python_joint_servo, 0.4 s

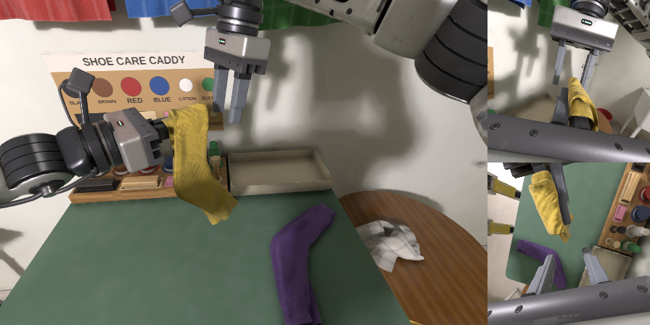R joints 109 12 -90 56 -65 100 -69, 515 -37 1096, -10 18 -98, 89 46 0, 44. L joints 80 53 -85 116 -135 -1 -140, 488 19 1095, 46 -89 0, -89 -46 3, 4. Torso joints 377. Base. Head -8 36. Camera 127 -12 1265, 80 -11 -59, -14 -99 0
right.servo_j([1.905, 0.204, -1.565, 0.985, -1.135, 1.740, -1.200])
right.gripper.move(0.044)
left.servo_j([1.396, 0.933, -1.486, 2.023, -2.353, -0.010, -2.451])
left.gripper.move(0.004)
torso.move(0.377)
base.move(0.000, 0.000, 0.000)
head.move(-0.141, 0.629)

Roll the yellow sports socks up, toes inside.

right.servo_j([1.949, 0.157, -1.608, 1.043, -1.194, 1.749, -1.129])
head.move(-0.142, 0.631)
